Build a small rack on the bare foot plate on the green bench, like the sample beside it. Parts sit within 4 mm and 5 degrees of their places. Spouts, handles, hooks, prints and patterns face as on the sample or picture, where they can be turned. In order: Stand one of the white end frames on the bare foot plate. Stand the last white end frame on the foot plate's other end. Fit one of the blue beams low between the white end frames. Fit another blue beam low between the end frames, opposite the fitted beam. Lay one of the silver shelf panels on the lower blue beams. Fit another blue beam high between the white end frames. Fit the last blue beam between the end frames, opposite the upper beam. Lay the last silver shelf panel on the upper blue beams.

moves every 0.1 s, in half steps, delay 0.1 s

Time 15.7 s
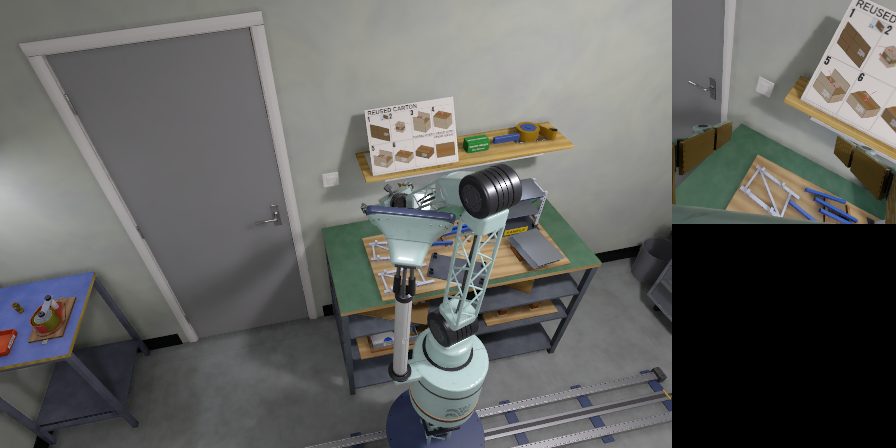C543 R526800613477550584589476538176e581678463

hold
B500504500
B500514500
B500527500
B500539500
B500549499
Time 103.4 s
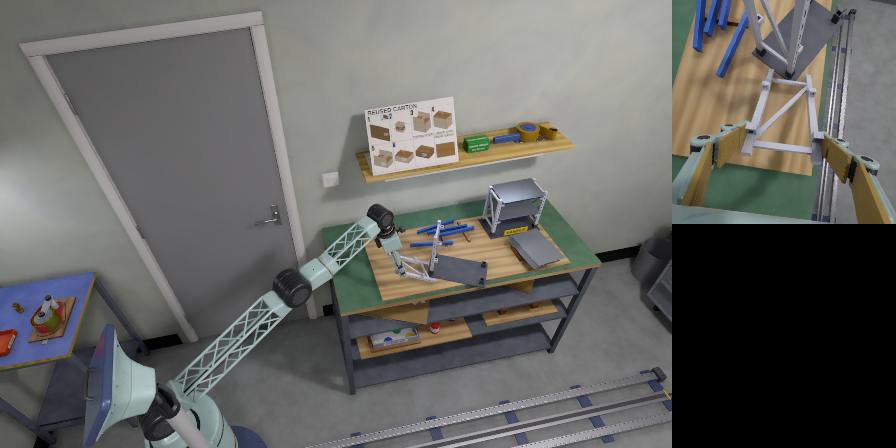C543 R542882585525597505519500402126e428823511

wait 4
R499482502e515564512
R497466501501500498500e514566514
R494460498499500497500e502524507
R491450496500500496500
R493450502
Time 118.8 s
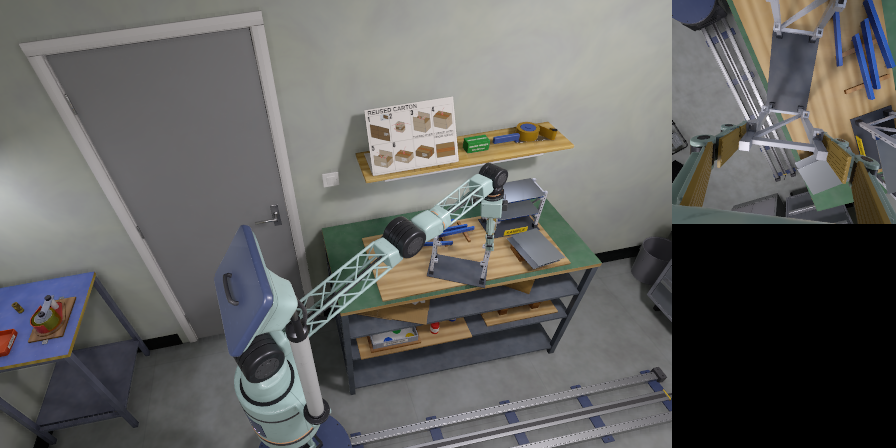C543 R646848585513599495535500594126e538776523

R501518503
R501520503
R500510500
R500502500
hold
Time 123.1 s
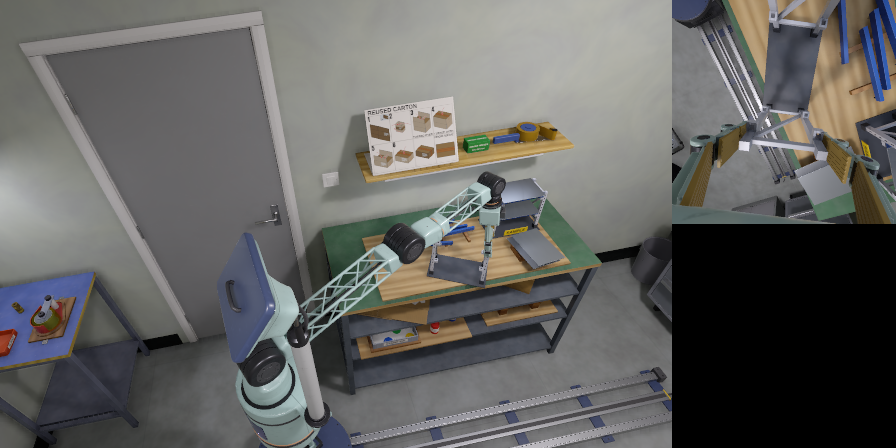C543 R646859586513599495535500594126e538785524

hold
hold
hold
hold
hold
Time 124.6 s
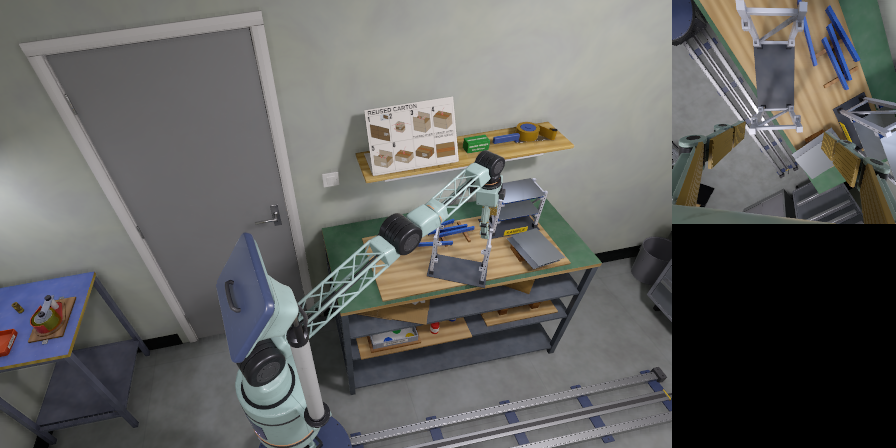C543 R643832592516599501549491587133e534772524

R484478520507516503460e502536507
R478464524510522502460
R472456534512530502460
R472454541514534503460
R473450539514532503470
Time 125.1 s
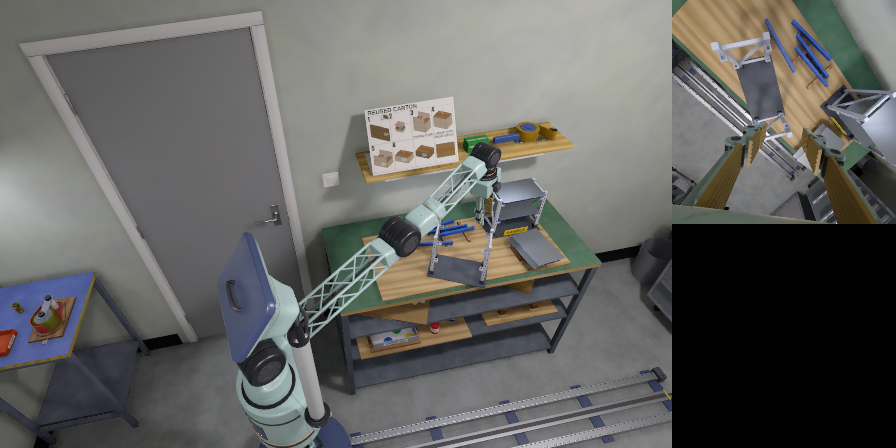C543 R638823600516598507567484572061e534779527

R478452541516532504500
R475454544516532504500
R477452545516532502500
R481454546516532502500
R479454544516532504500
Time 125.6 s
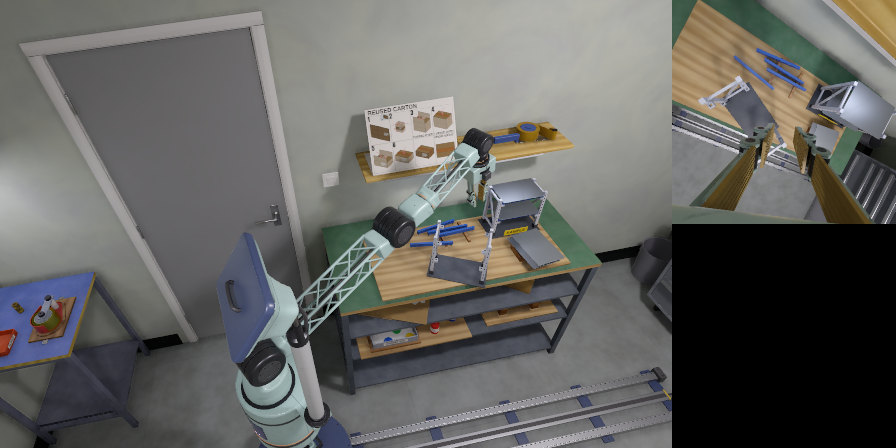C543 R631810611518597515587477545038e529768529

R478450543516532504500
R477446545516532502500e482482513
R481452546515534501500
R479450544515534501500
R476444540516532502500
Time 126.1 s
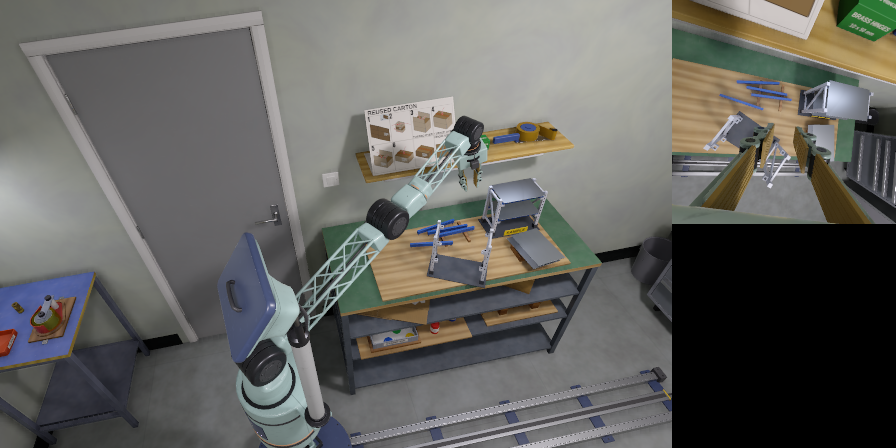C543 R624795624522595523597476508038e522758533

R480450542516530502500
R483460539515528501500e481478512
R485466529510520502500e480472503
R490472520508514501500e488484504
R500490513e497498503
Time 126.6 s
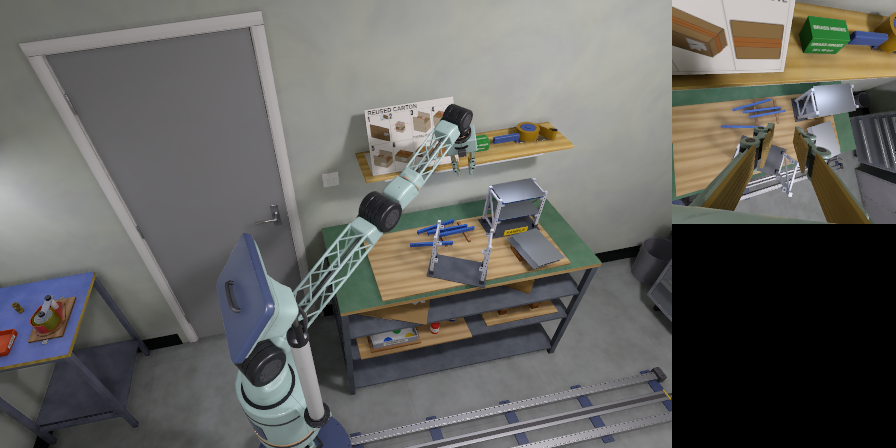C543 R619784632526593527596477484038e517753535

Re500504500
R502498501
hold
hold
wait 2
R501500498e505518504 B504498500
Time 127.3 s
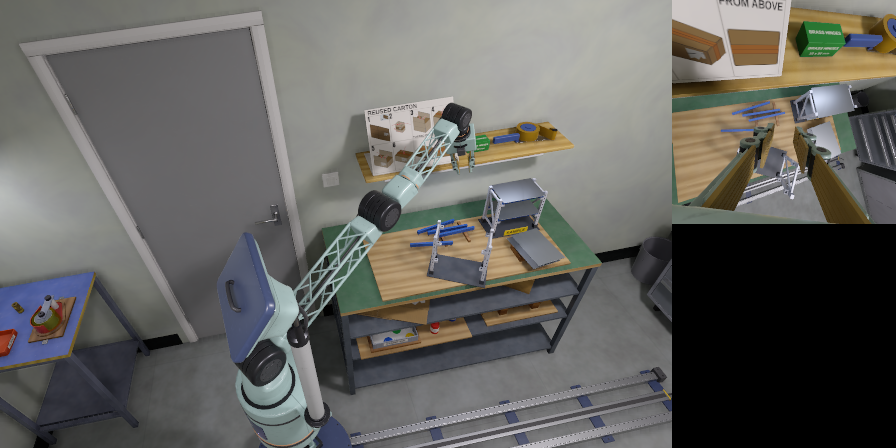C543 R619784633527592528596478482038e517753536

Re505518504 B514491500
B527482500
B537475500
B540473500
B536477500
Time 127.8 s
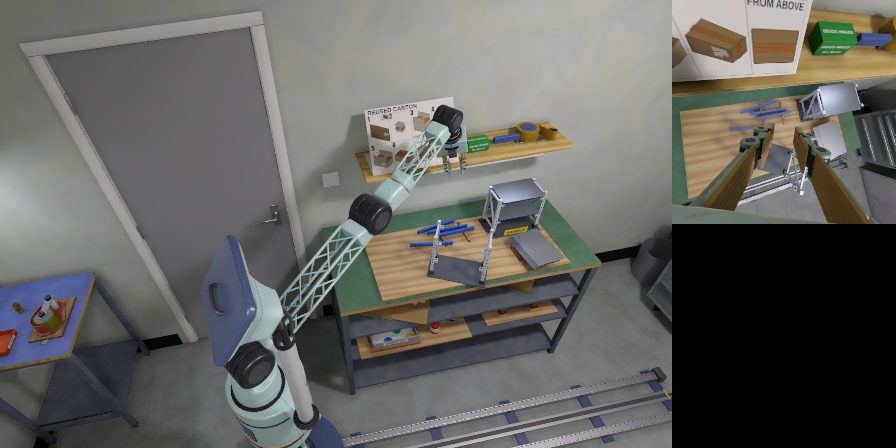C543 R607784630526592528596478482038e505754534

B525484500
hold
R504504501
hold
hold
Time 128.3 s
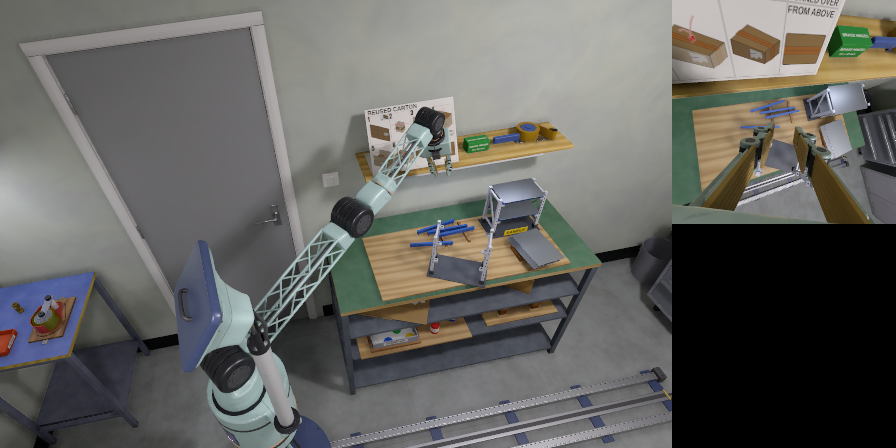C543 R594784629527592528596477482038e492755532

hold
hold
hold
hold
hold
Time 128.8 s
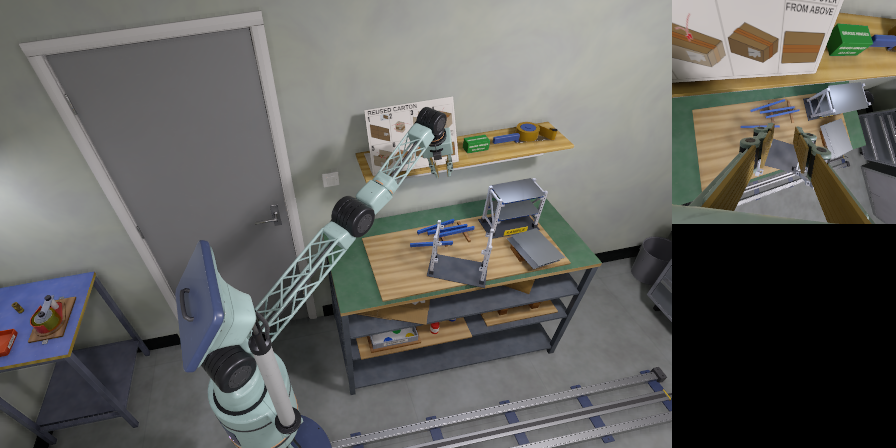C543 R594784629527592528596478482038e492754532

hold
R500502500
R500508500e500508500
R500518500e500520500
R500530500e500532500
R500540500e501546503
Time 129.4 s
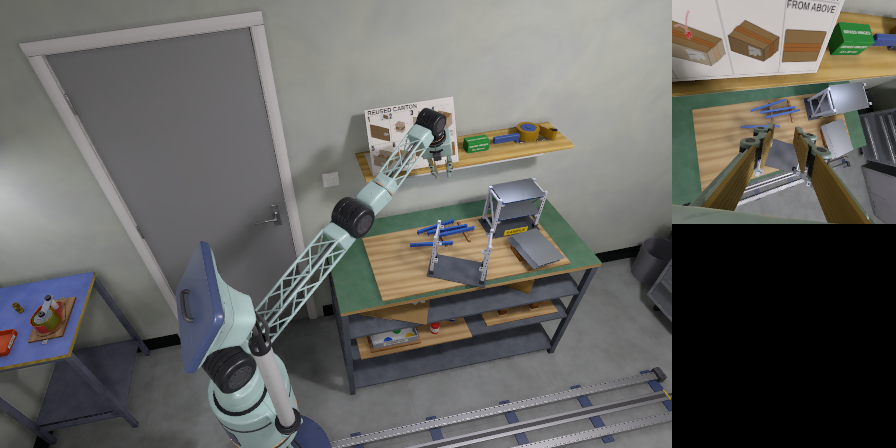C543 R594786629527592528596478482038e492756532

R500546500e506566507
R500552500e514592514
R500546500e509576510
R500540500e500540500
R497534497e497526497
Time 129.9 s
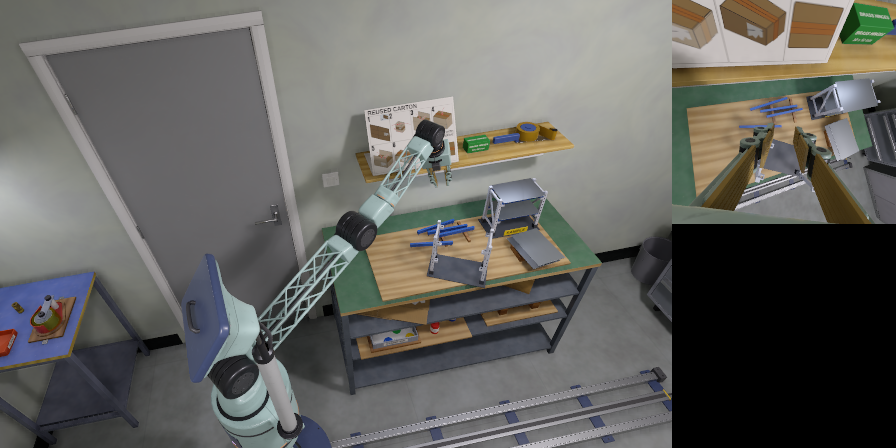C543 R595798629527592528596477482038e495776534

R499534497e499532497
R502540501e498534499
R498536499e498530499
R498532499e498534499
R499538502e500538500
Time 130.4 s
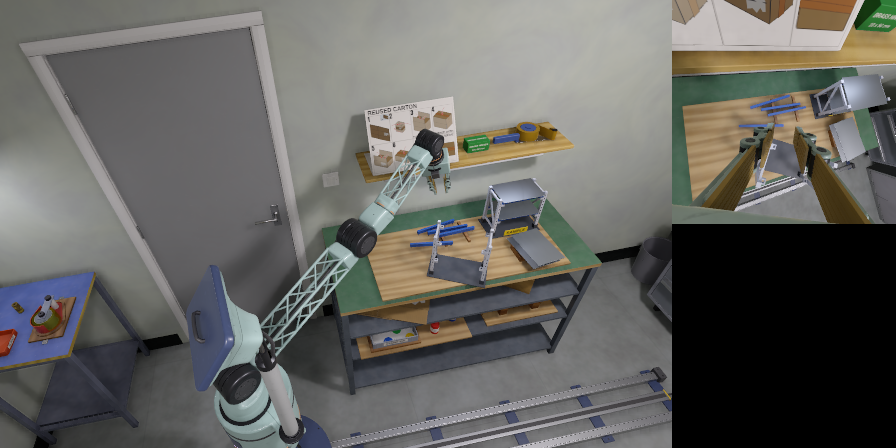C543 R594809629527592528596478482038e494786534

R500538500e500538500
R500532500e497528497
R500532500e497528497
R498534499e498534499
R500540500e502544501
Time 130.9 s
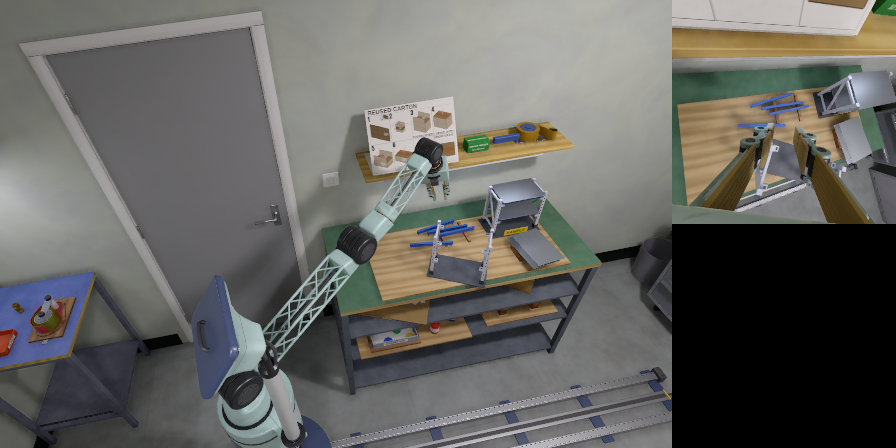C543 R594819629527592528596478482038e494796534

R500540500e500538500
R500536500e500536500
R500534500e500534500
R500534500e498530499
R501536498e499532497
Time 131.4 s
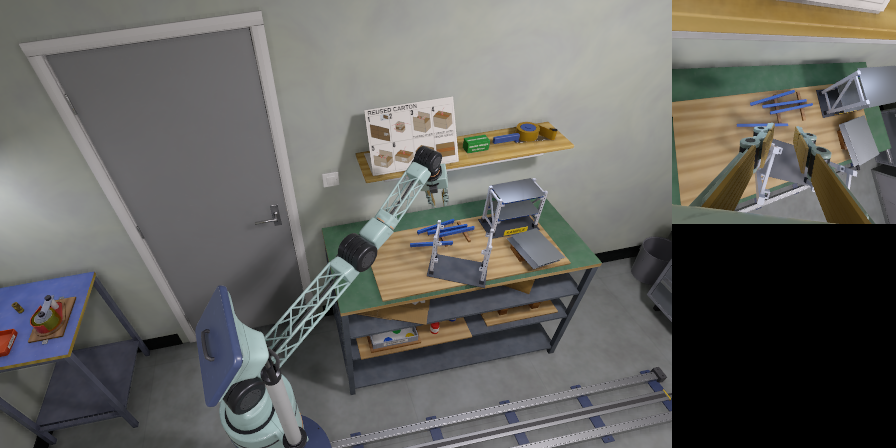C543 R594828629527592528596478482038e495804534

R501534498e498534499
R500536500e498534499
R497536501e496530499
R500532500e490506492
R500526500e484480485
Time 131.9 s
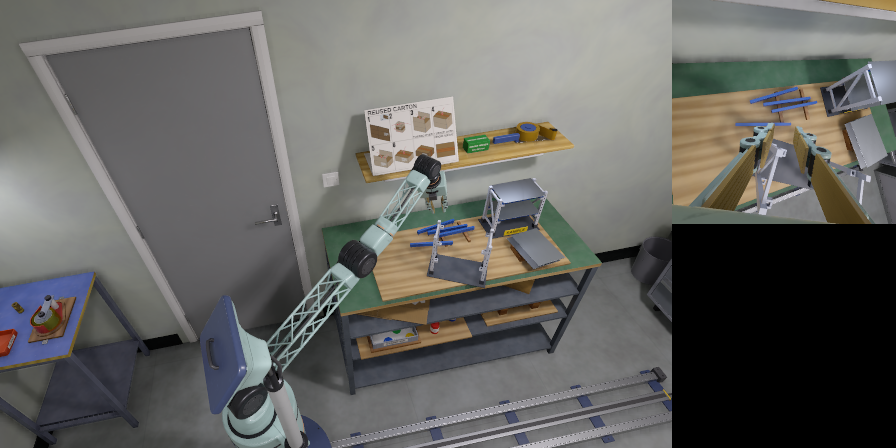C543 R594838629527592528596478482038e494813534

R499510497e489488489
Re496504499
hold
hold
hold
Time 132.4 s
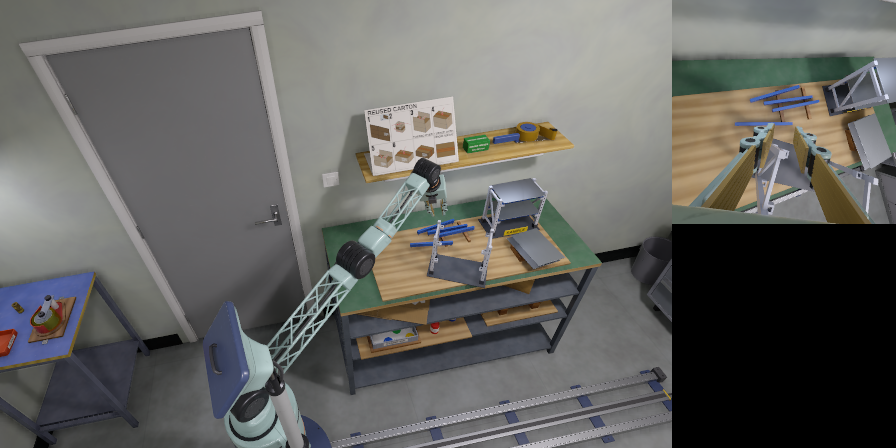C543 R594841629527592528596478482038e492811532

hold
R504508508504508501500
R508514514506518502500
R512524519507526503500e502530511
R513526522509532504500
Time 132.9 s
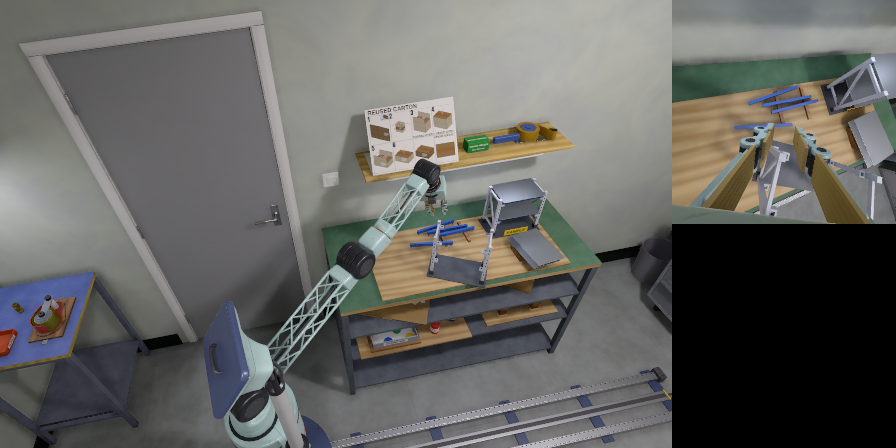C543 R595843630527592528595479475038e492813533

R516534525511536504500e499536519
R512532524512536502500e502544524
R517540530510536502500e497542520
R513542528510536502500e493536523
R516540532513536500500e495542526
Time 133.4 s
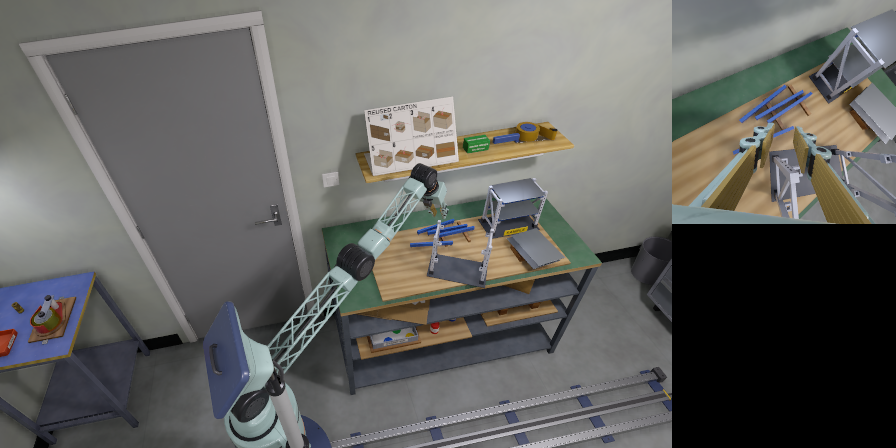C543 R598853636533591527582487444038e492820537

R518550532513536500500e493546523
R520552533513536499500e498548523
R520552531515536499500e496550522
R522560527515534501500e497556518
R519560518513534500500
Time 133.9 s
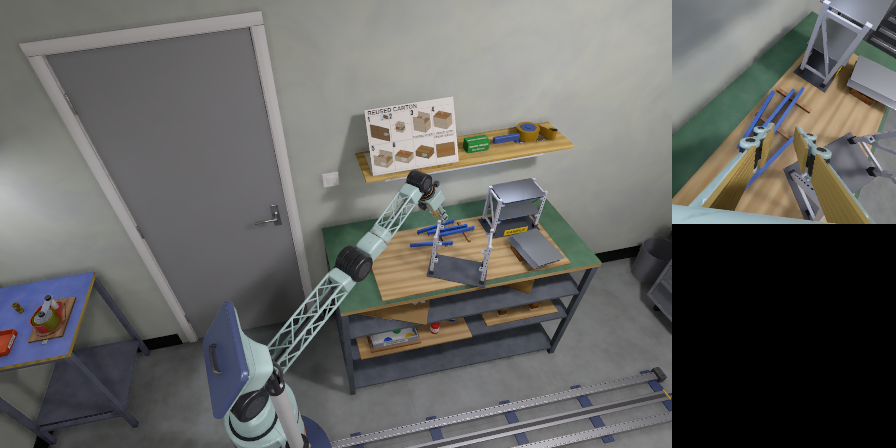C543 R603868645541588524555498416038e490832543

R514562507508536501500
R510566497504538500500
R505560487501538498500
R503566482496538499500
R495550473495538496500
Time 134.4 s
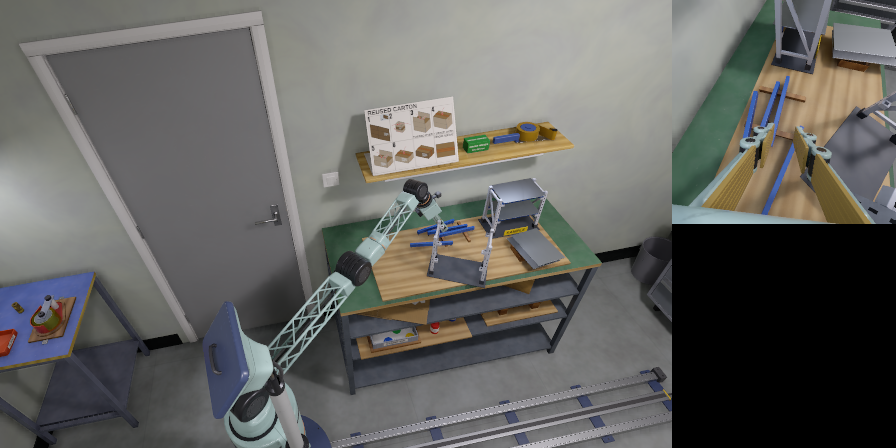C543 R606884645547587516526503404038e489842548

R491540473495534496500e484514520
R491538478493526495500e485506516
R493518480495518496500e488494510
hold
R496504494
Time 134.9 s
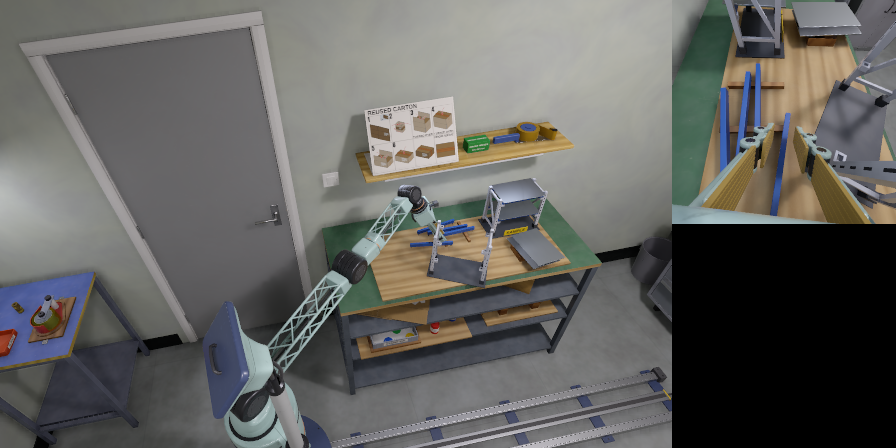C543 R604894639552586499499500400038e485843551

hold
hold
R500520500498500499500e499496502
R500540500497500501500e496480494
R500548500499500502500
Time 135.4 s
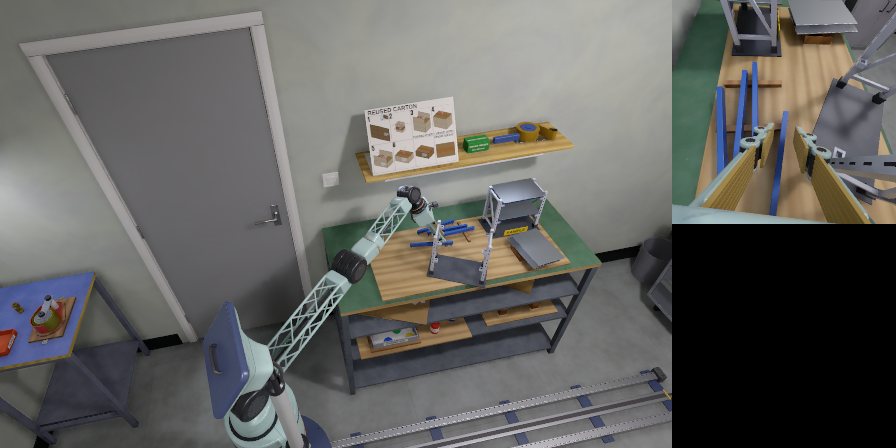C543 R604896638551586498498499400038e485842551

R500536500
R500522500501500503500
hold
hold
R499500502500500500462
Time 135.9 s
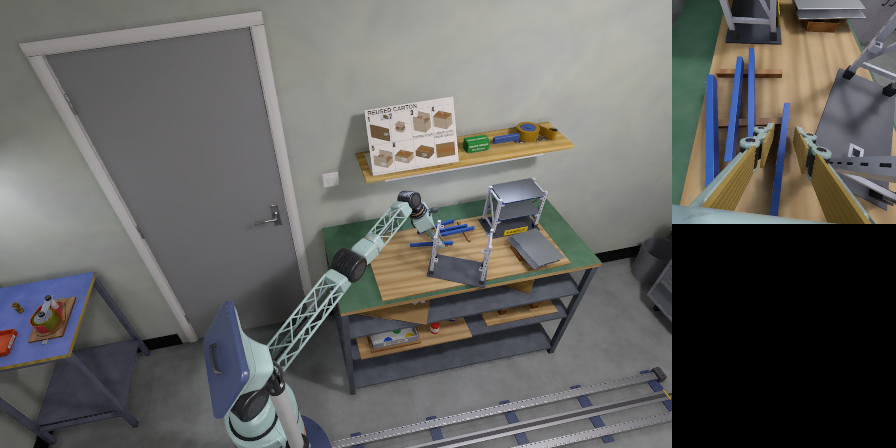C543 R604904638550586497498498400038e485840551

hold
hold
hold
hold
hold
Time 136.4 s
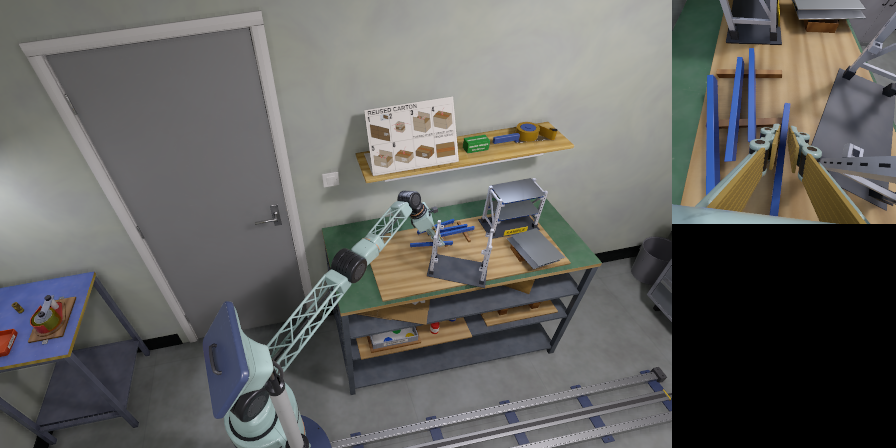C543 R604904638550586497498498400012e485841551

hold
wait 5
R501482503501500498500
R502462507503498499500e499510502
R506444519510492502500
R511446532518486504500e520504486
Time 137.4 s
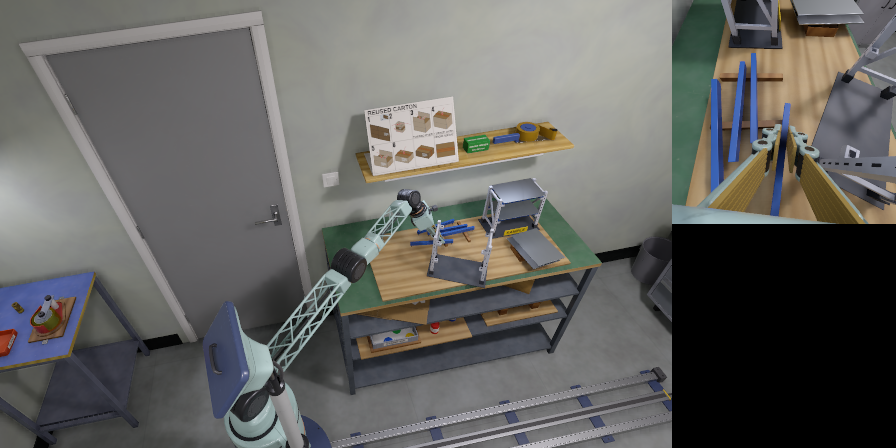C543 R604900639551586498498499400011e485842551

R514438537522484504500e523502483
R516440536524484505500e523486479
R514448526520488503500
R511462517514490503500
R508484512
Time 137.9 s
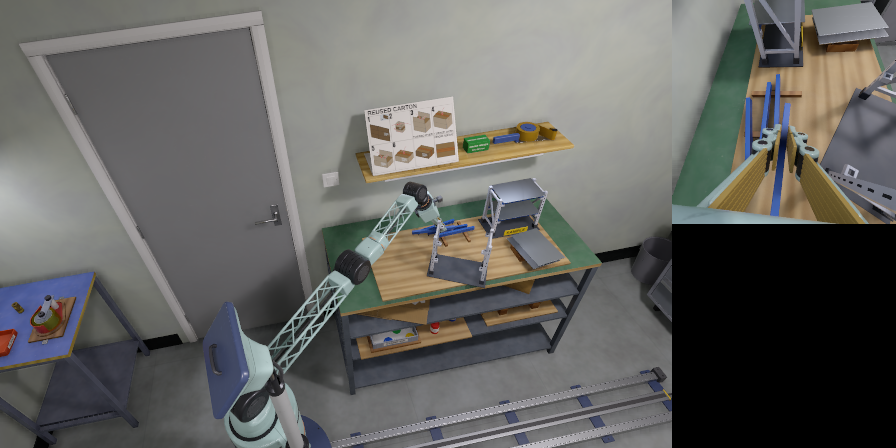C543 R607885647547586519510516402011e489840547

R505490504e502496494
Re503508499
Re500506500
Re498500499
Re503526503
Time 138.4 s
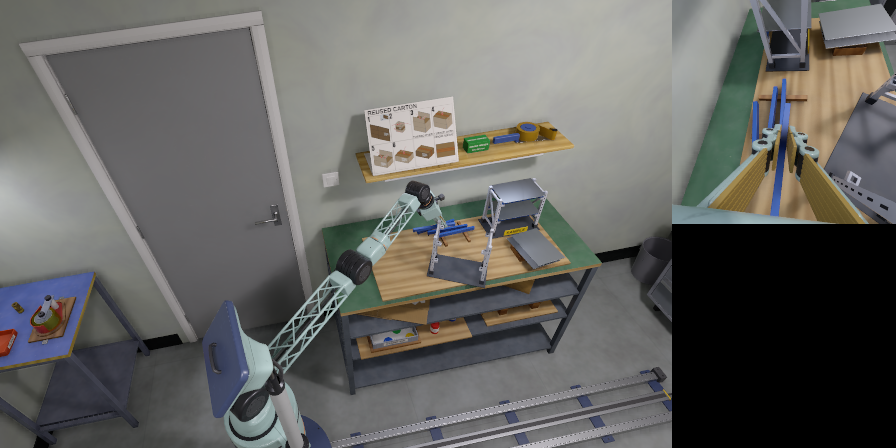C543 R608882648546586522512519403011e490838546

Re503526503
R500496500
R502476505506496502500e505500491
R505450508512494502500e512496485
R507428498514494503500e516472480
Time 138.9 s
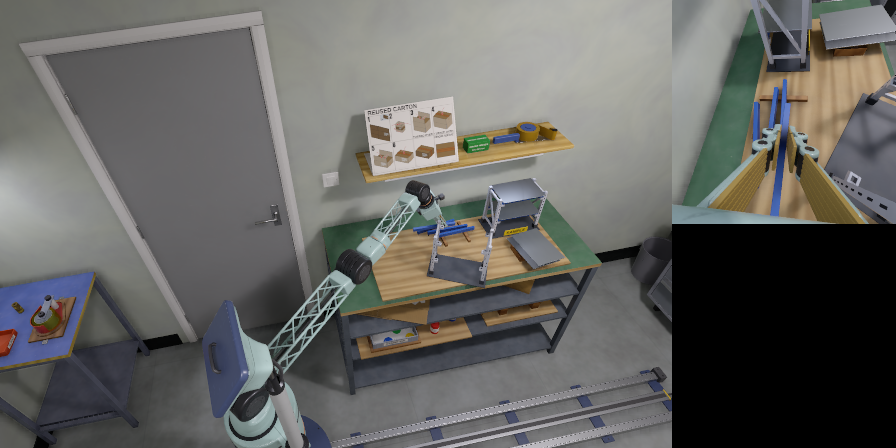C543 R608880649546585524513520403011e491838546

R503408486511496504500
R497406463504500506500e506446472
R491408443498506506500e504460478
R494424436495510507500
R492420431495512507500
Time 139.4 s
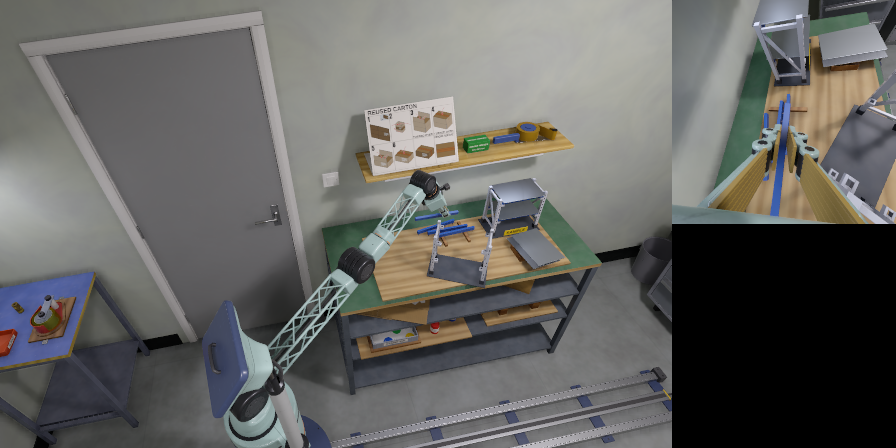C543 R608858643543585530513527405011e493828540

R498414431498508506500
R505424429498506506500
R515448420496508505500e516472468
R518474417493508506500e523498472
R518508434492508505500e515494482
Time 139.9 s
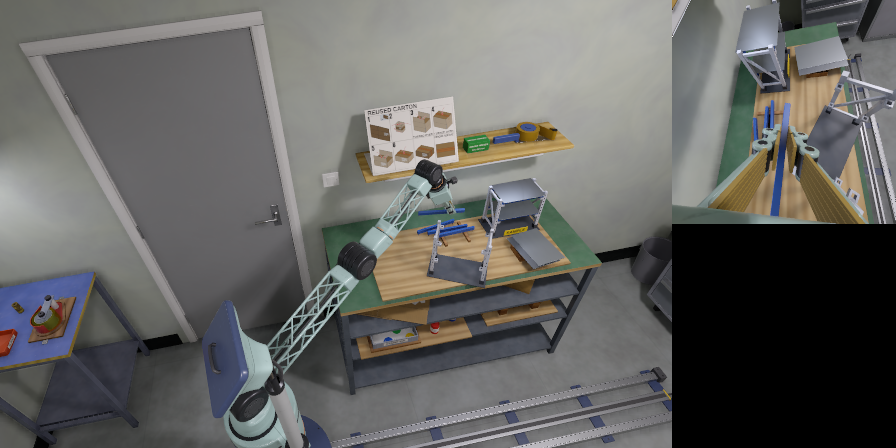C543 R609836623542587525505526404011e495814531

R506510449490508505500e502480484
R500506477
hold
hold
R499500502
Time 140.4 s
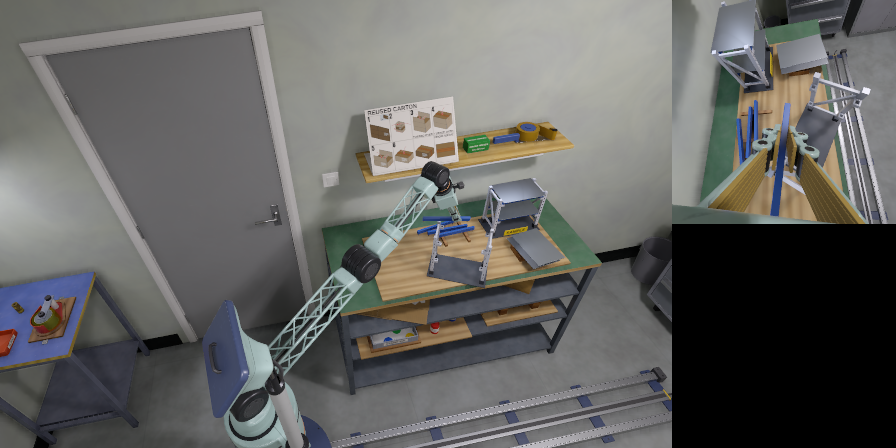C543 R612838613540590519499521402011e497813528

hold
hold
R500496500e500496500
R500486500e500484500
R500470500e498468499
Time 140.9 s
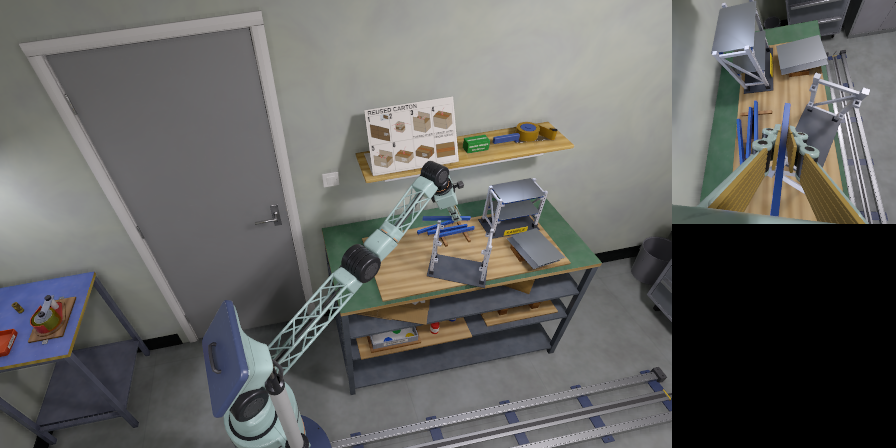C543 R612837613540590519499521402011e497813528

R498456499e495442496
R498446499e489420489
R500446500e494434493
R501454503e498454499
R503458503e498454499
